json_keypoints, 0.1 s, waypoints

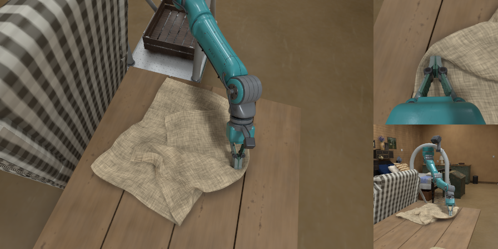R 1071 544 840, 62 22 -76, 31 -95 -2, 0. Camera 1294 416 1463, -44 -9 -89, -27 96 4
{"arm": {"points": [997.0, 517.1, 930.4, 1067.8, 553.2, 839.9, 1074.1, 534.2, 839.5]}}

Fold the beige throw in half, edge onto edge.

{"arm": {"points": [997.5, 516.7, 942.3, 1068.2, 553.2, 851.8, 1074.6, 534.0, 851.3]}}
